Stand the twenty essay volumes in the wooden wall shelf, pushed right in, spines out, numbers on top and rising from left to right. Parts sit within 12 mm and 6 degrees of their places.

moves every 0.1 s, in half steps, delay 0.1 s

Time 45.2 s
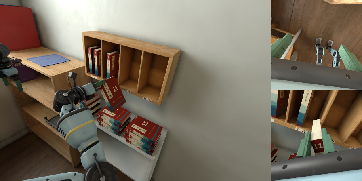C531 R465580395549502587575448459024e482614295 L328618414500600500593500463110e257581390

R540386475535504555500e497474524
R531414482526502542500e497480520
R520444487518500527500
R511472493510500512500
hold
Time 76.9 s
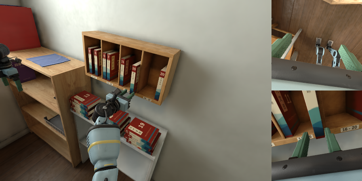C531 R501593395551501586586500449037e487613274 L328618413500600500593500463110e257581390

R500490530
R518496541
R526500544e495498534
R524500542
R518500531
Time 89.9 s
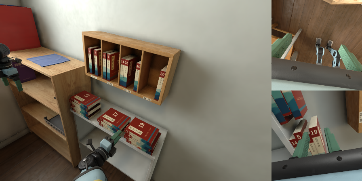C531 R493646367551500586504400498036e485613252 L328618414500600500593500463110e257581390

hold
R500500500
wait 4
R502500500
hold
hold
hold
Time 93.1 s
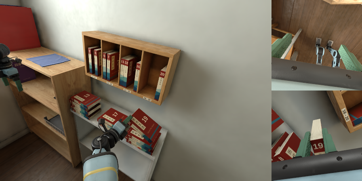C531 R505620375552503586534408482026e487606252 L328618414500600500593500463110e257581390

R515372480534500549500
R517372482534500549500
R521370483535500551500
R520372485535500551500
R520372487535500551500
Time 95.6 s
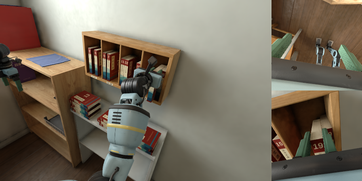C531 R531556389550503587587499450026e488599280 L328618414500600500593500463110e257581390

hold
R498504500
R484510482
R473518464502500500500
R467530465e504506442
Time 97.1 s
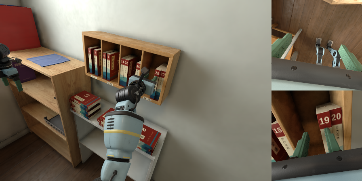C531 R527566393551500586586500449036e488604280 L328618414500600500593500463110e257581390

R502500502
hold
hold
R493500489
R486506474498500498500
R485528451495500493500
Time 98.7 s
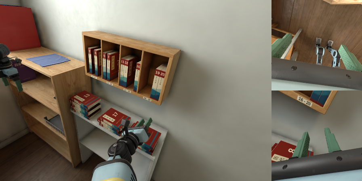C531 R525612359551501586563432463036e484588240 L328618413500600500593500463110e257581390

R518622444466500441500
R519624450466500441500
R526622461466502443500
R528614472467502445500
R523586483476500458500
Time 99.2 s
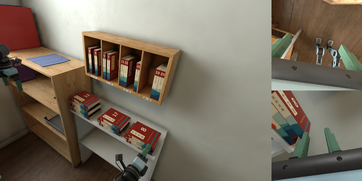C531 R530644345552500586517402490036e485593241 L328618413500600500593500463110e257581390

R516554490484500473500
R509524495
hold
R500500500500500500500
hold
hold
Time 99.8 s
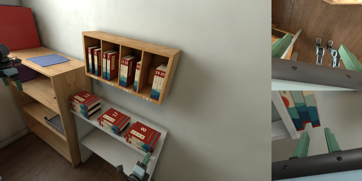C531 R533654343551500586500400500036e485602244 L328618414500600500593500463110e257581390

R510498518
R519498535498500500500
R526498548
R529500551
R530500549
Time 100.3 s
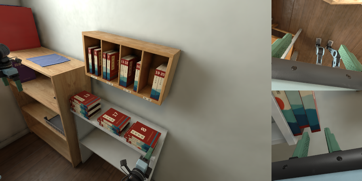C531 R537654351551500586500400501036e485606246 L328618414500600500593500463110e257581390

R524500542
R516500529500500502500
R510500518500500502464
hold
hold
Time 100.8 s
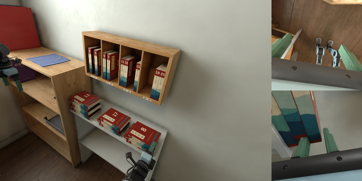C531 R542654360551501586501400501025e485614253 L328618414500600500593500463110e257581390

hold
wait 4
R502498498
hold
hold
hold
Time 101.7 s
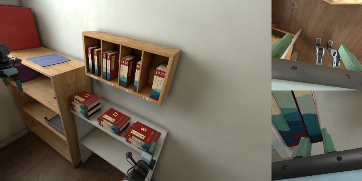C531 R543654360551501586501400501024e485614253 L328618414500600500593500463110e257581390

R495488493
R487476490502500500500
R464464497507500507500
R438454508512500516500
R414444522518498527500
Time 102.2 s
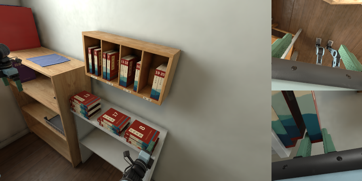C531 R537649358552502586504400499024e486610250 L328618413500600500593500463110e257581390

R401436533523498536500
R397432542528500542500
R400430549530500547500
R404432553530498547500
R403430555530496547500e503522533
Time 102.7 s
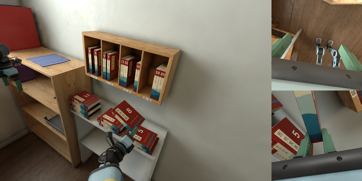C531 R512633369552502586539410478024e486605248 L328618414500600500593500463110e257581390

R403432555532496547500e504528547
R403430557534498549500
R403432555532498549500
R403430555532498549500
R403430555532498547500
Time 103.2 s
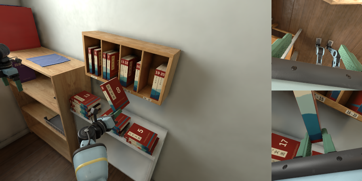C531 R486615383551502586572445458024e486614262 L328618414500600500593500463110e257581390

R404432553532498547500
R408434552530498547500e464544616
R415438547528498542500e456532613
R434452535522498531500e461522587
R458470522515498520500e470514556
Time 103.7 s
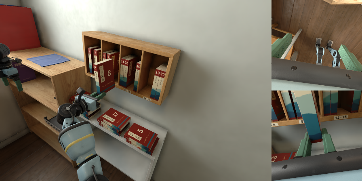C531 R462598397550501587586492450024e478628290 L328618414500600500593500463110e257581390

R482484512509500509500e486506526
R494492503504500503500
hold
hold
R510496516
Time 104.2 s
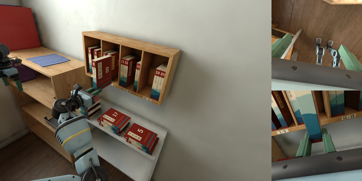C531 R458596399550501587587500450024e475629298 L328618414500600500593500463110e257581390

R521496535
R533496555
R539498568
R538500574e487488537
R530500571
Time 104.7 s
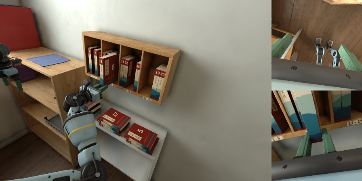C531 R466595412550501587587500450024e473629303 L328618414500600500593500463110e257581390

R514500557502500500500
R498500542
R492502525
R492508513500500500514
R495508505500500500512
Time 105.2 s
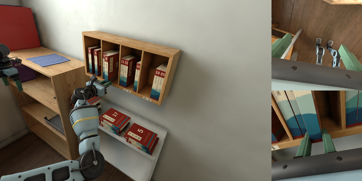C531 R468596424551501586586501449024e468627312 L328618414500600500593500463110e257581390

hold
hold
R501500496
R491496477
R484490455
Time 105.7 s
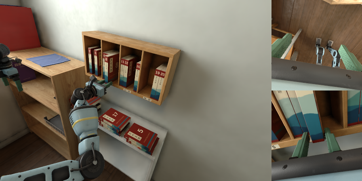C531 R467597424551501586586501449036e468627312 L328618414500600500593500463110e257581390

R491482450500500498500e522494471
R504474458
R514474472
R520480489
R524488514
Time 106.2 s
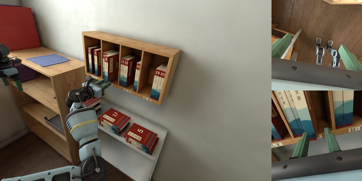C531 R468591413551501586586500449036e472626306 L328618413500600500593500463110e257581390

R526496534
R524500544
R523500540
R518500531
R511500520
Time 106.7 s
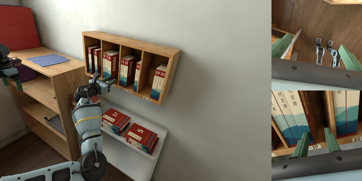C531 R474590422551501586586500449036e471624310 L328618414500600500593500463110e257581390

R505500509
R502500502
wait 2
R495500489
R484502473498500498500e510500483
R460504456494500487500e513500478
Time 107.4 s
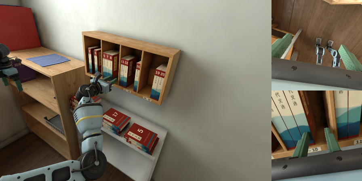C531 R474590423550501586586500450036e471624310 L328618414500600500593500463110e257581390

R437510445486500474500e514500476
R421534444476500456500e511502479
R418558448468500443500
R422576455464500436500
R425584459463498434500
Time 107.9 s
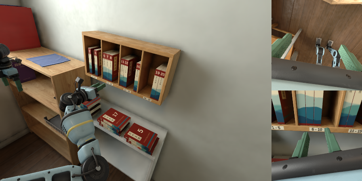C531 R458597410550500587582466453036e474625304 L328618413500600500593500463110e257581390

R428590464462498436500e497512495
R433594470462500436500e491512505
R439596477464500436500e484518512
R443598486464498438500e480522515
R452598497466498439500e477520521
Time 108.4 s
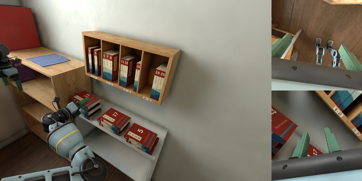C531 R439621400549500587545414475036e472629304 L328618414500600500593500463110e257581390

R461592507468500443500e474516525
R474570511476500456500
R482546510484500471500
R491524505490500486500
R498508500
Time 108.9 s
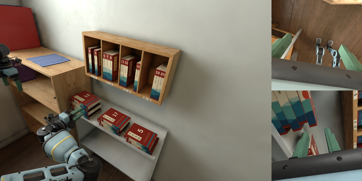C531 R430642401548500588501400499036e467633309 L328618414500600500593500463110e257581390

hold
hold
R510500518502504502500
R517498535502506502500
R526498548
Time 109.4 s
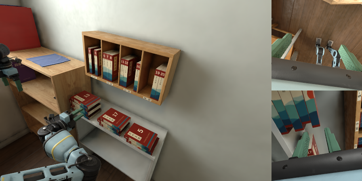C531 R431643404550500587501400500036e466633310 L328618413500600500593500463110e257581390

R529500553500502500500e495486520
R530500549
R524498542
R518498529
R510500516500500500464
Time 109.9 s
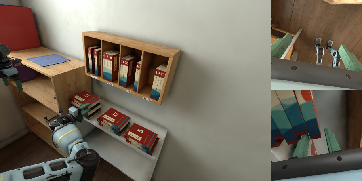C531 R438642416551500586501400500036e464631314 L328618414500600500593500463110e257581390

R503502506
R500500502
hold
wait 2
R497488494
R494476487502500502500
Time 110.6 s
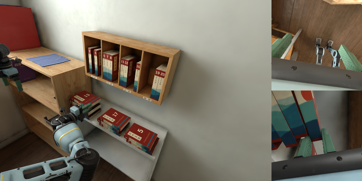C531 R439643417551501586501400500023e464631315 L328618414500600500593500463110e257581390

R495456477510500516500
R502442468520500531500e521492481
R524432459530500549500e531490464
R551428457536500558500e540490445
R569428455540500562500e544488433
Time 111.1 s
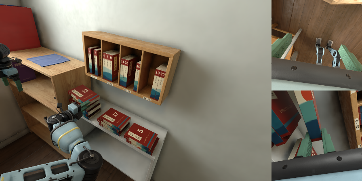C531 R440631410551502586522403490023e468629310 L328618414500600500593500463110e257581390

R579428453540500562500e545486427
R584432451538500562500e543480423
R586432451538500562500e540474419
R588432450538500562500e536468416
R590432448538500560500e532464416
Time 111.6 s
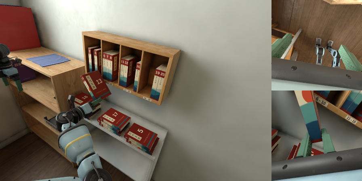C531 R461613398550502586569439461023e480624290 L328618414500600500593500463110e257581390

R588436448536500558500e526462415
R581440453535500555500e519462422
R564452462526500542500e513466439
R542470476519500525500e508474459
R520486489510500512500e503488480
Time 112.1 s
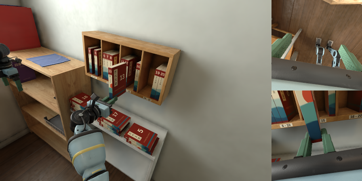C531 R483597385550501587586494450023e487614269 L328618413500600500593500463110e257581390

R506492497
hold
hold
R510496516505500497500
R519494535509500495500
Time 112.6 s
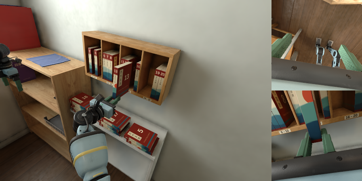C531 R485596384550500587587501450023e487612267 L328618414500600500593500463110e257581390

R531496555507502495500
R537498568
R538500574
R533500569
R519500555e489506549
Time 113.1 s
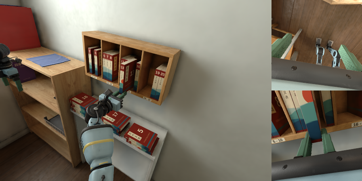C531 R494595399551496586586500449023e485618280 L328618414500600500593500463110e257581390

R507500539
R499502522
R497508510502500500515
R495506503500498500513
hold
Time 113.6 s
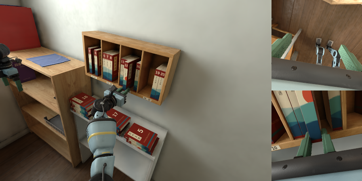C531 R496597408551496586586500449023e482620288 L328618414500600500593500463110e257581390

hold
R501504496
R491498477498500502500
R482490459
R471480464496500501500
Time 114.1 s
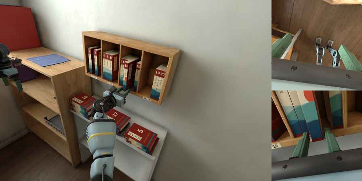C531 R495597407550497586586500450036e483619286 L328618414500600500593500463110e257581390

R464478481494500503500
R468476500
R478482513
R498490528
R517496539e494494531
